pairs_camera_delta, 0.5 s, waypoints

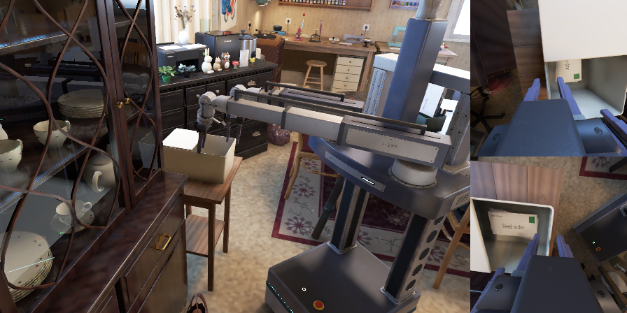R -12 -77 1603, -11 86 49, 96 21 -16, 36. L -155 -38 1512, -18 81 56, 25 -52 82, 36. Camera 885, 5 -87 -48

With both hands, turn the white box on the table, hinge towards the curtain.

R: position x=+3 y=-50 z=-28 | L: position x=+3 y=-51 z=-27
